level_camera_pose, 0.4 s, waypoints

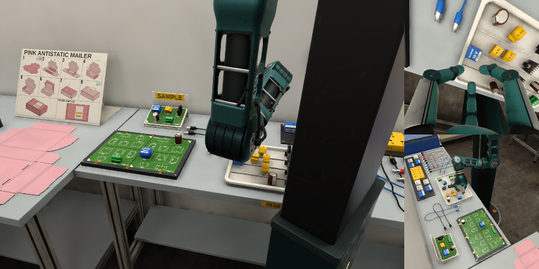R 116 451 723, -2 100 1, 93 2 -36, 35, tips 0 -26 153, 22 13 152, -22 13 152. Base. Camera 534, 0 49 87, 100 1 0
R529613431498600501593502464035t500500500i500500500m500500500 B500500500

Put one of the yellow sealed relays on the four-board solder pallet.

R548617427500600501572500430035
